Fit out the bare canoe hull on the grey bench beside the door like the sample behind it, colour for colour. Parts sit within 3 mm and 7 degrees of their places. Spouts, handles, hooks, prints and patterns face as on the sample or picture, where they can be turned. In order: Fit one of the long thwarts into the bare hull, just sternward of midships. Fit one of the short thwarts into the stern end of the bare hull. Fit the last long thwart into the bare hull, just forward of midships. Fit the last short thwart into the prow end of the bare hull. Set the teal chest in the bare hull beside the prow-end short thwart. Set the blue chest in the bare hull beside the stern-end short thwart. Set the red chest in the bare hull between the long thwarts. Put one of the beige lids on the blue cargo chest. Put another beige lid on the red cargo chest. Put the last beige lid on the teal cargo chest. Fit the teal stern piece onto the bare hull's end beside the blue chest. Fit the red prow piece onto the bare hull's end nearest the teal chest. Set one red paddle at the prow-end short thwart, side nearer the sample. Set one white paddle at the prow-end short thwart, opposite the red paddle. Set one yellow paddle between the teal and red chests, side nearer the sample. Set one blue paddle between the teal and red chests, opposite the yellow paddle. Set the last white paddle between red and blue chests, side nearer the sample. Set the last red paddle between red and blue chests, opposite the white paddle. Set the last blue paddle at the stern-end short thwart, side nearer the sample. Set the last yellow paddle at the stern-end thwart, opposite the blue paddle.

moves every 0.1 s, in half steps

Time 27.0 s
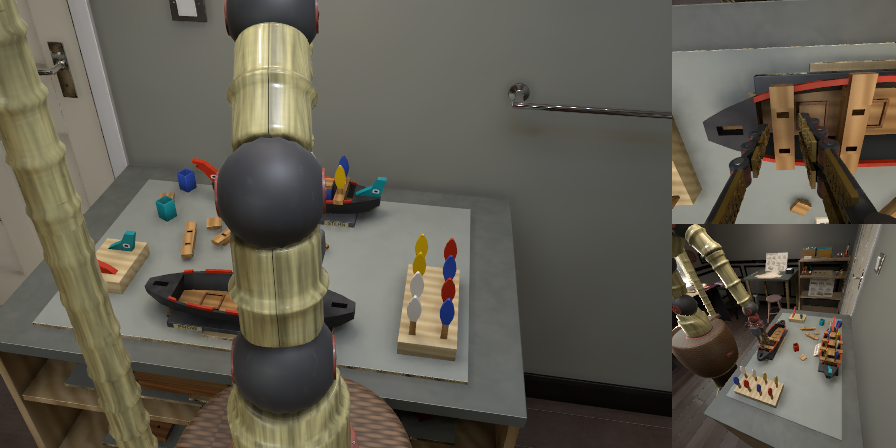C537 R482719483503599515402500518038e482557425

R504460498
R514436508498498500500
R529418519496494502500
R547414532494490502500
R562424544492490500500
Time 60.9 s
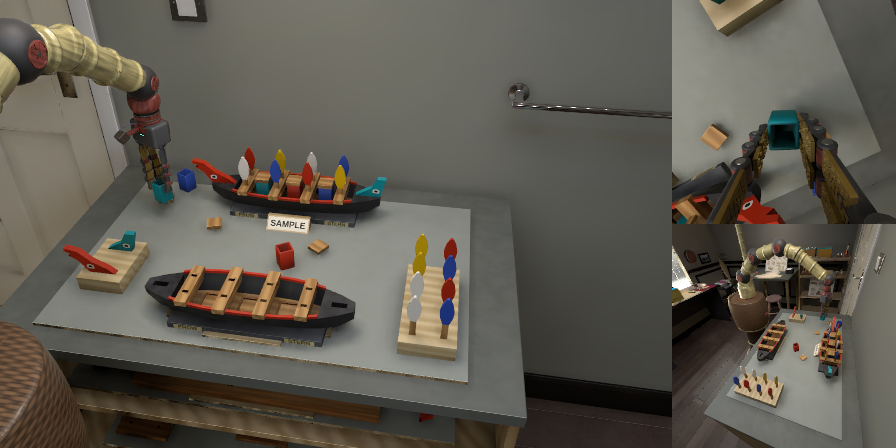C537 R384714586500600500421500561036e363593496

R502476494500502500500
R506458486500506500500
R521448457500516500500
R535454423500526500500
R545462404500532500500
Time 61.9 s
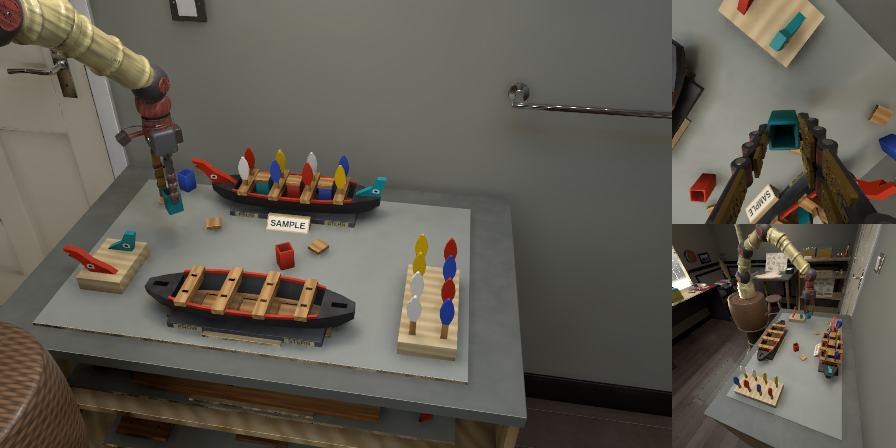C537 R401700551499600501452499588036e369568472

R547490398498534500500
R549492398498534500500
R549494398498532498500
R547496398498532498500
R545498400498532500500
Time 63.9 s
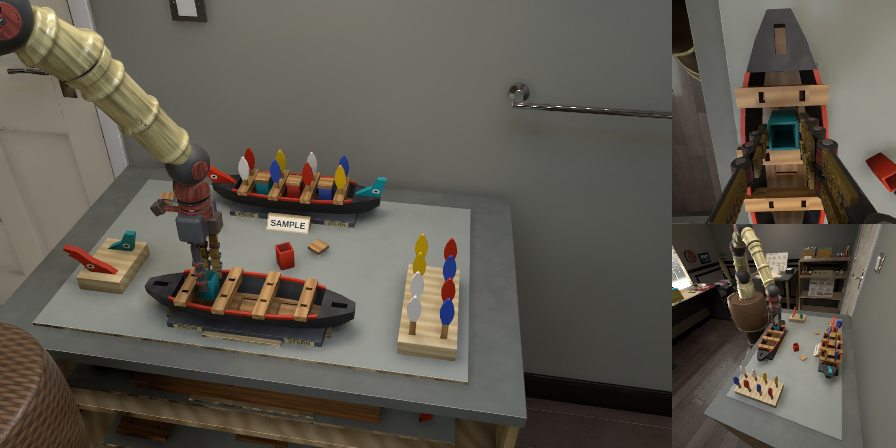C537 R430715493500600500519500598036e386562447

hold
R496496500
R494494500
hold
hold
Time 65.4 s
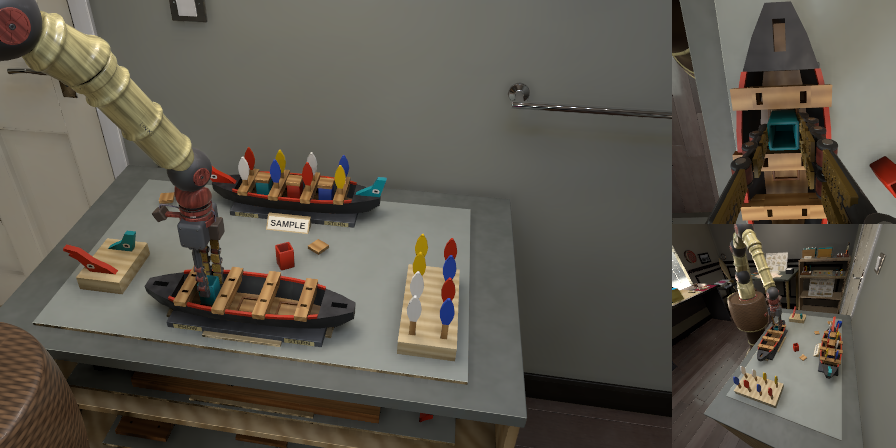C537 R430719493499600500519500598036e387564449

R498506498
R498506498
R498496498
hold
hold
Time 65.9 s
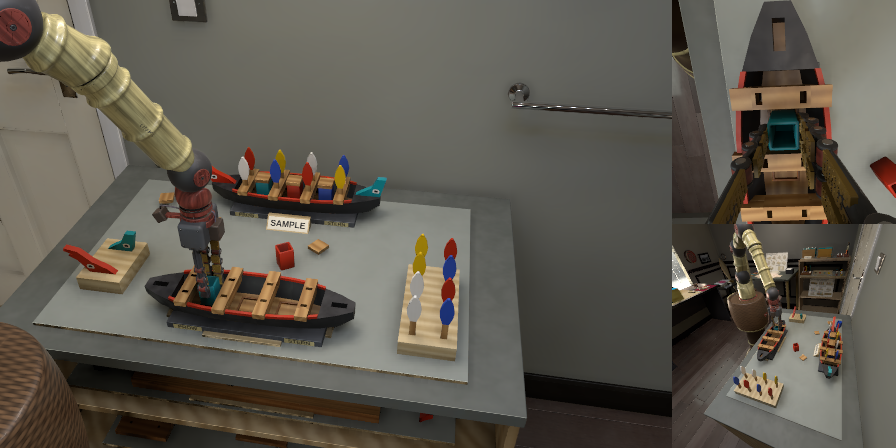C537 R430719493499600500519500598036e387565449

hold
hold
hold
hold
R498494498
R498492498
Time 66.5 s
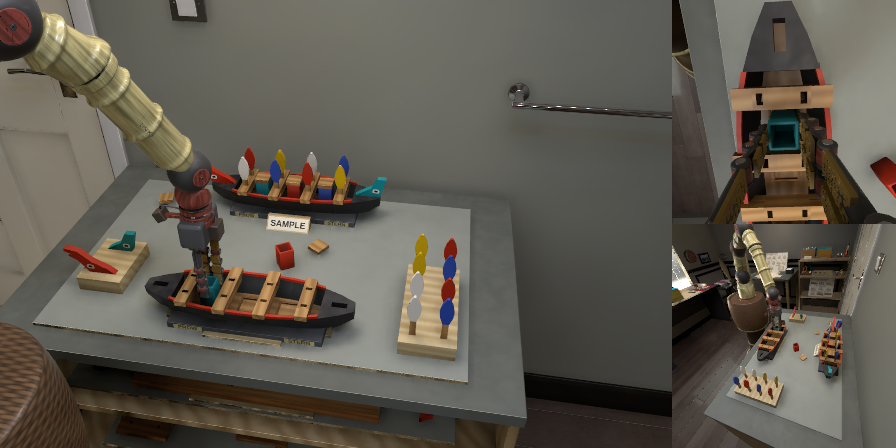C537 R430719493499600500519500598036e387564449

hold
hold
R496498498
R498500498
R498504498
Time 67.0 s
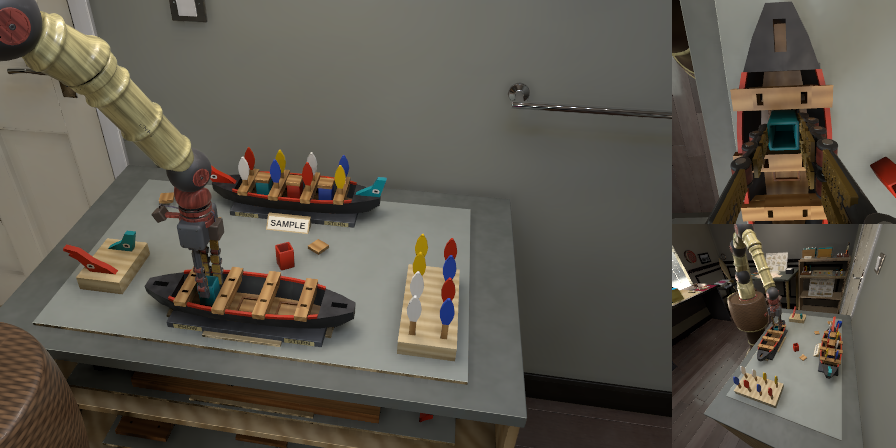C537 R430719493500600500519500598036e387564449

R498506498
R498508498
R498506498
hold
R498496498
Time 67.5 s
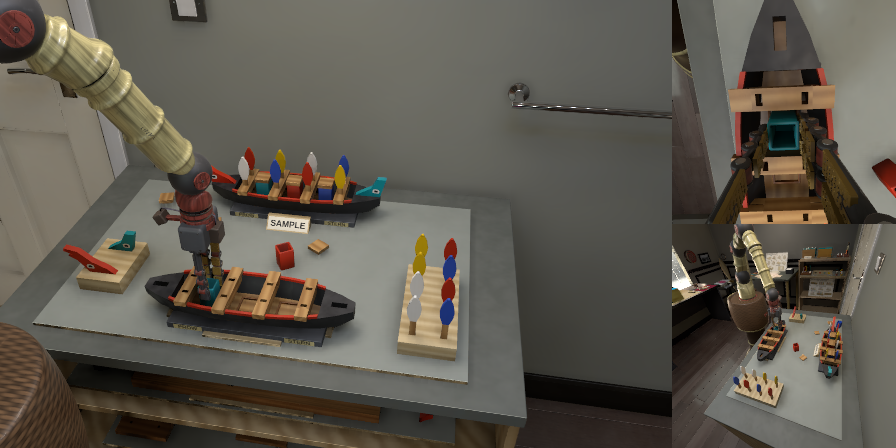C537 R430720493499600500519500598036e388565449

hold
hold
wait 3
R496496498500500500516
hold
hold
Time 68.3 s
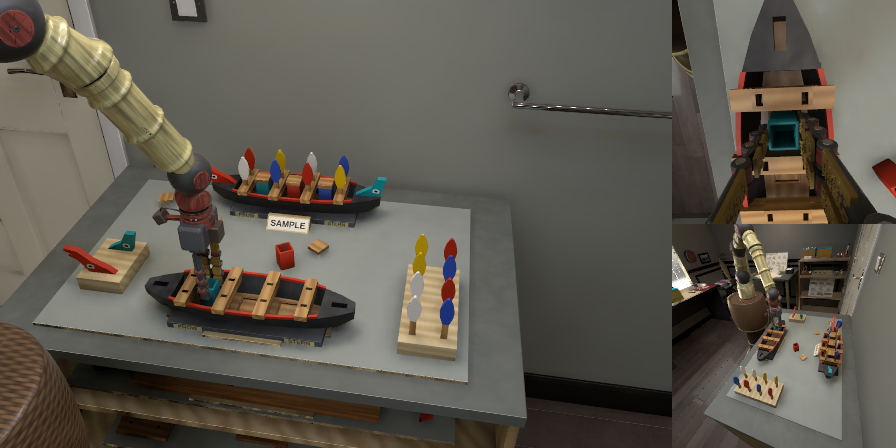C537 R430720493500600500519500598036e388565449

hold
hold
hold
hold
hold
R498488498
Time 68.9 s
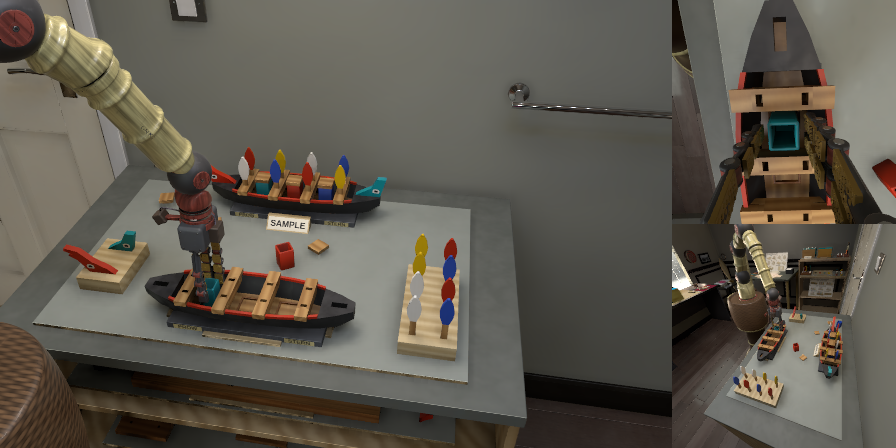C537 R430720493499600500519501598052e388565449

R498470498
R498442498
R498416500500498500500
R495406516500492498500
R485414543500484496500
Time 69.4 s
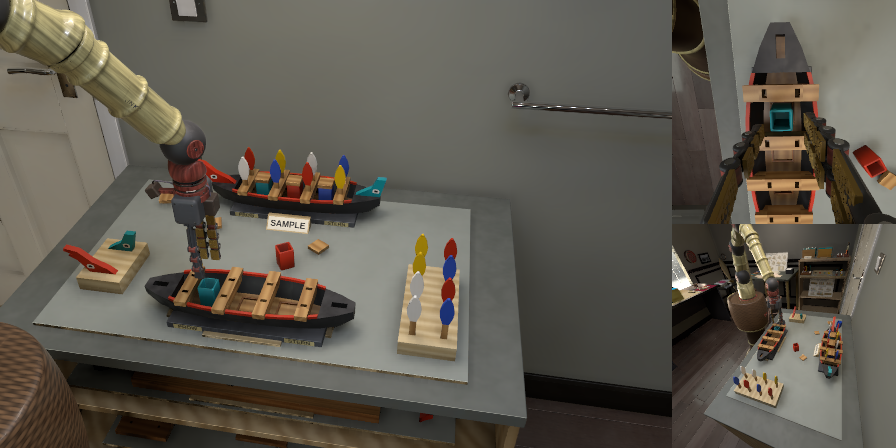C537 R429702495501600500515500599052e381557443

R478434571500478496500
R473460589498476496500
R471480597500478494500
R467492599500478494500
R467494597502476494500
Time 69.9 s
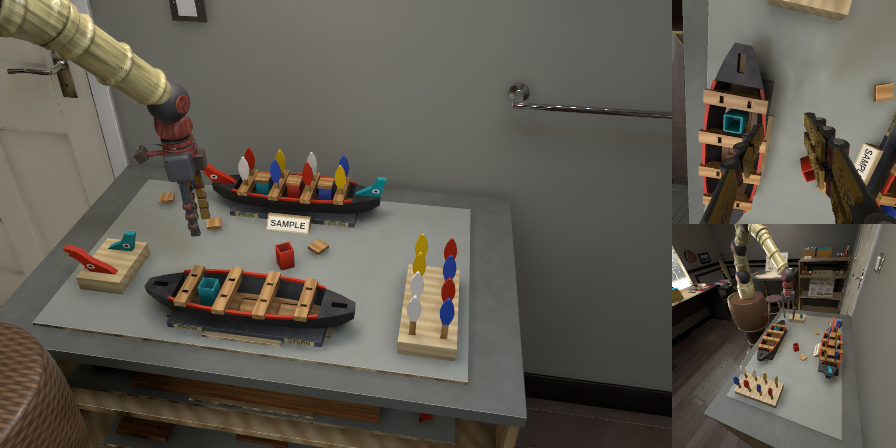C537 R422695520506600499493501600052e375557452

R467496597502476494500
R467496597504478494500
R467496599504478496500
R469496599504476496500
R469498599504476494500
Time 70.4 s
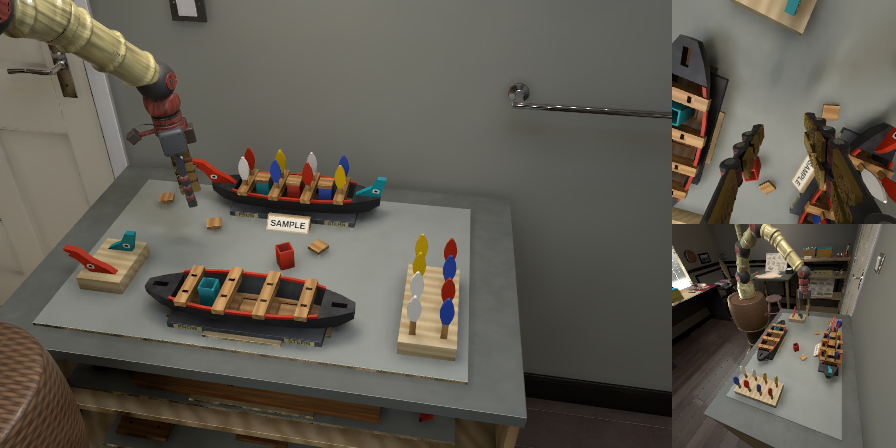C537 R413695547511599502472501596052e371564466

R469496597504478494500
R467496597504478496500
R469496597504476496500
R471498597506476494500
R469498597506478494500
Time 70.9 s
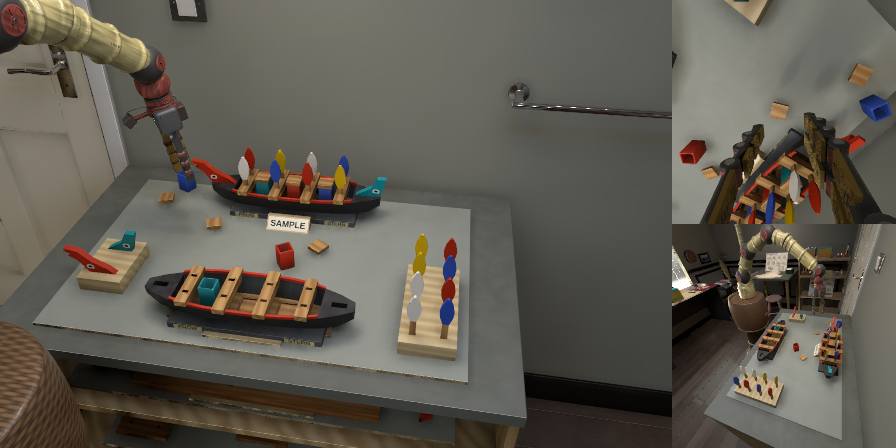C537 R405695574515599507452501588052e367574480

R469496597506478496500
R469496597506478496500
R471496597506476496500
R471498597506476496500
R471500597504478498500
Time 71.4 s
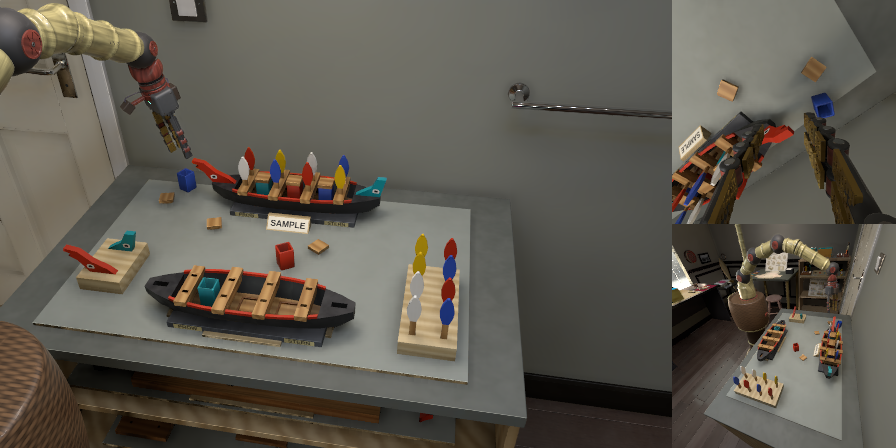C537 R397695598516598513436500577052e363588493

R471512593504478498500
R475532587504476498500
R480552571502478500500
R486566549502480500500
R493568526502482500500
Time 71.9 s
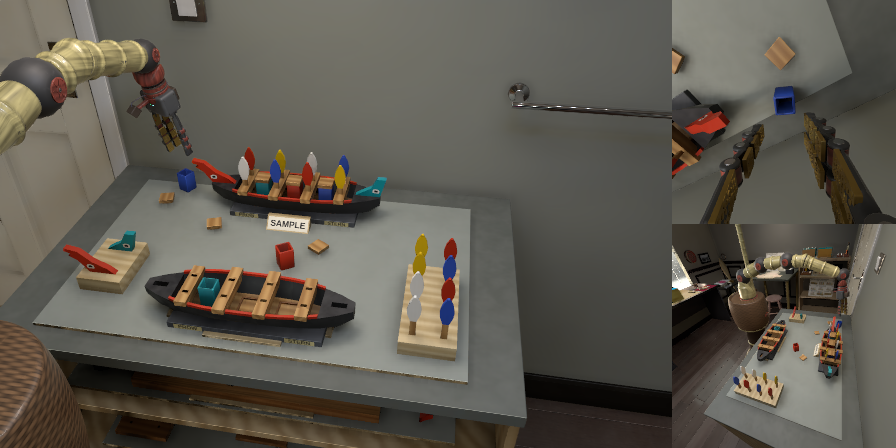C537 R390708621514598516421501561052e361614507

R498560508504488500500
R502544498504494502500
R502532494
R502520494
hold
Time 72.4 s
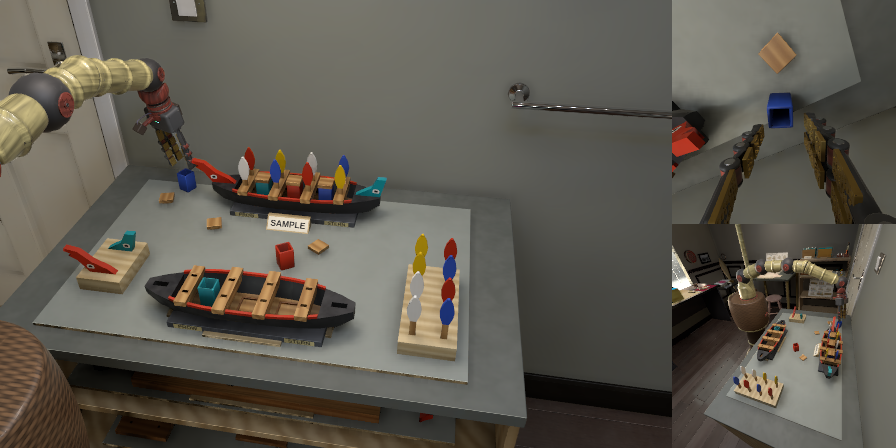C537 R390718622512598518418499558052e361622509

hold
hold
hold
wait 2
R502496492
R504496492
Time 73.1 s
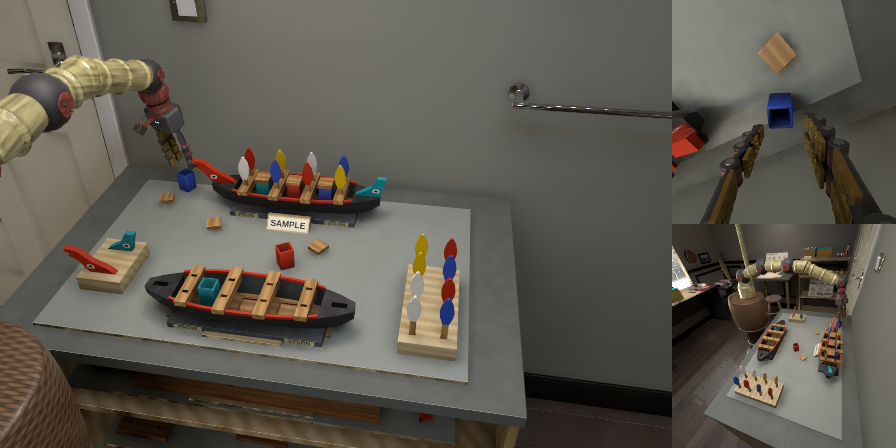C537 R390718622512598518419499558052e362622509

hold
hold
hold
R500510492500500500495
R500524490
